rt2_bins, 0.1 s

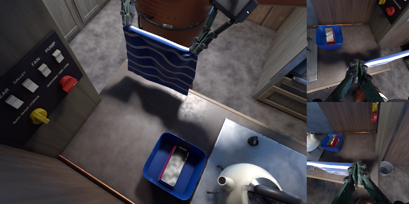R 445 13 311, 64 25 -72, 36 -93 0, 2. L 443 266 310, 55 -28 -79, -44 -90 0, 1. Camera 847 336 758, -36 -20 -91, -49 87 0

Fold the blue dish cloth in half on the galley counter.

0 137 129 119 128 127 128 245 137 129 120 128 128 128 255
